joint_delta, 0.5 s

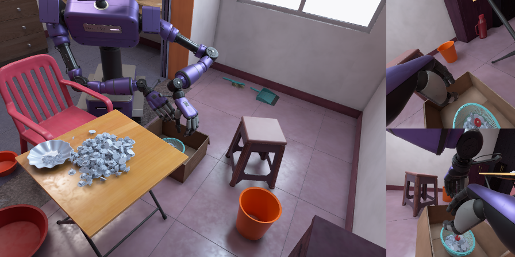R joints 58 -16 -88 79 -29 -54 97, 575 520 309, 20 61 -77, 87 25 42, 37, tips 26 50 218, 36 113 219, 7 113 219, -22 114 213, -48 118 191. L joints 50 68 -45 119 17 -73 100, 794 575 325, 22 -8 -97, -72 -68 -11, 37, tips 26 -51 218, 37 -113 220, 7 -114 220, -22 -115 213, -48 -118 191. Torso joints 24. Camera 2206 371 1510, -77 15 -62, 11 99 10

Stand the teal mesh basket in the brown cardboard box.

done
